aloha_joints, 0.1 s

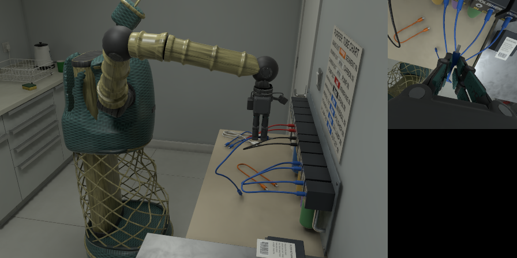R joints 156 43 12 84 -46 -78 7, 737 -560 1168, 1 -1 -100, -4 -100 1, 13. Torso joints 585. Base. Camera 679 -1683 1688, -14 90 -41, 99 16 0
[2.724, 0.754, 0.211, 1.470, -0.799, -1.362, 0.123, 0.11, 0.585, 0.000, 0.000, 0.000]

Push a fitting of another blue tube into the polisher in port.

[2.667, 0.768, 0.213, 1.444, -0.815, -1.325, 0.104, 0.00, 0.585, 0.000, 0.000, 0.000]
